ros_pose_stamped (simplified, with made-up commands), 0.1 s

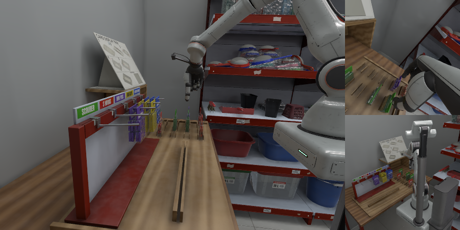R 539 -441 204, 6 2 -100, 1 -100 -2, 48, tips 21 18 177, 21 114 178, 9 62 105, -14 57 94, -30 56 84. Base. Camera 518 644 356, 9 -97 -24, -99 -10 4
pose: {position: {x: 0.5388, y: -0.4411, z: 0.2038}, orientation: {x: -1.000, y: -0.003, z: -0.028, w: 0.008}}
gripper: {position: 0.0484}
thumb: {thumb_x: 0.0210, thumb_y: 0.0184, thumb_z: 0.1766}
index: {index_x: 0.0211, index_y: 0.1141, index_z: 0.1782}
middle: {middle_x: 0.0090, middle_y: 0.0621, middle_z: 0.1051}
ring: {ring_x: -0.0137, ring_y: 0.0571, ring_z: 0.0941}
little: {little_x: -0.0301, little_y: 0.0560, little_z: 0.0845}
base: {forward: 0.0000, left: 0.0000, turn_left: 0.000}

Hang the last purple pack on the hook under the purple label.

pose: {position: {x: 0.5302, y: -0.4862, z: 0.1836}, orientation: {x: -1.000, y: -0.001, z: -0.031, w: 0.000}}
gripper: {position: 0.0487}
thumb: {thumb_x: 0.0209, thumb_y: 0.0184, thumb_z: 0.1766}
index: {index_x: 0.0211, index_y: 0.1139, index_z: 0.1782}
middle: {middle_x: 0.0091, middle_y: 0.0620, middle_z: 0.1048}
ring: {ring_x: -0.0137, ring_y: 0.0571, ring_z: 0.0943}
little: {little_x: -0.0298, little_y: 0.0560, little_z: 0.0845}
base: {forward: -0.0001, left: -0.0001, turn_left: 0.000}
